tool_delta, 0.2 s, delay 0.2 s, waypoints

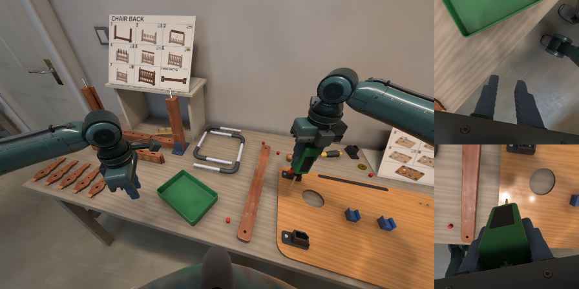R 253 342 352, 2 100 2, 100 -2 2, 42. L -229 404 282, 0 100 -1, 24 -1 -97, 23. Base. Head 0 40. Camera 593, 0 64 77, 100 0 0

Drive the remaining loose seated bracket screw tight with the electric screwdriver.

R408469510502498482490 L500500500 B500500500
